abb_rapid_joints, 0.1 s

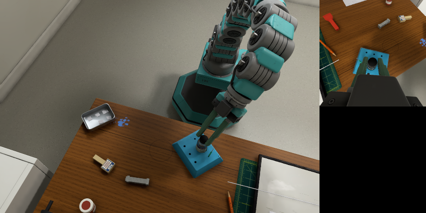R joints -6 8 -4 12 -18 27 42, 696 6 99, 50 -33 -80, -55 -84 0, 26. Torso joints 209. Camera 1046 -22 774, -51 -16 -84, -31 95 1
MoveAbsJ [-6.0,8.3,-3.7,11.5,-17.9,27.2,42.1], vmax, fine, tool0;
g_MoveTo 25.5;
Set_torso [209.4];

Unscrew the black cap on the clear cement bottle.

MoveAbsJ [-10.3,6.3,3.2,14.3,-16.5,23.2,17.3], vmax, fine, tool0;
g_MoveTo 0.0;
